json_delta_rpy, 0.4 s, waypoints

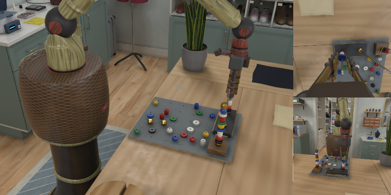R 736 143 149, -1 0 -100, -1 -100 0, 27. Base. Camera 800 -1042 833, -30 79 -53, 94 35 0

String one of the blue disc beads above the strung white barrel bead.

{"arm": {"position": {"x": -1.0, "y": 0.5, "z": -13.8}, "rotation": {"roll": 0.1, "pitch": -0.4, "yaw": 0.0}, "grip": 0.28}}
